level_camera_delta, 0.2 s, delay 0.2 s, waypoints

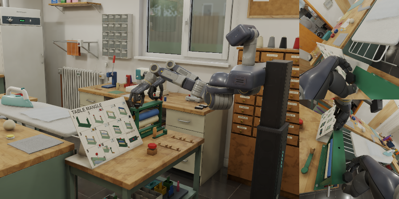R 55 431 1971, 0 100 0, -91 0 -41, 40, tips 15 19 124, 24 73 125, 6 74 125, -10 40 66, -21 39 60. L -65 430 1746, 0 100 0, 91 0 41, 39, tips 16 -20 124, 24 -74 125, 6 -73 125, -10 -40 66, -21 -39 59. Base. Camera 644, 1 22 98, 100 -3 0

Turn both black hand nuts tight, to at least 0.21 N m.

R500500500500500500492t500503500i500497500m500498500r500500500l500500500 L500501500500500500490t499495500i500505500m500505501r500500500l500500500 B500501500
